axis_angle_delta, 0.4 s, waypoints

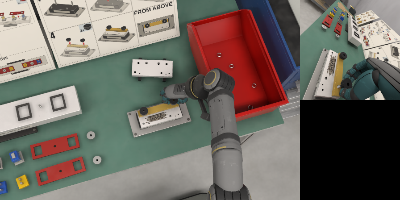R 497 -33 90, 0 0 -100, 50 87 -1, 19, tips 12 22 104, 20 53 105, 5 54 106. Base. Camera 172 149 1264, 28 -9 -95, -29 -96 1

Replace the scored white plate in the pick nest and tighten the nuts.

position: 0.6 -0.5 0.3; rotation: 0.00 -0.01 -1.00 43.1; gripper: 0.4; thumb: 0.2 1.9 -0.6; index: -0.2 -0.8 -0.3; middle: 0.0 -1.0 -0.4
base: 0.0 0.0 0.0
